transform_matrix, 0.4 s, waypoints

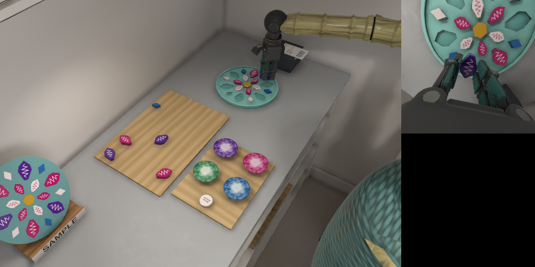R 734 -545 877, -1 1 -100, 73 -68 -1, 34. Base. Camera 142 542 1823, 45 -51 -74, -75 -66 0
matrix: 0.682 0.732 -0.008 0.734 0.732 -0.682 0.012 -0.545 0.003 -0.014 -1.000 0.877; gripper: 0.034
base: 0.000 0.000 0.000

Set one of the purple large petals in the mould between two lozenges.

matrix: 0.695 0.719 -0.008 0.728 0.719 -0.695 0.002 -0.553 -0.004 -0.008 -1.000 0.851; gripper: 0.025
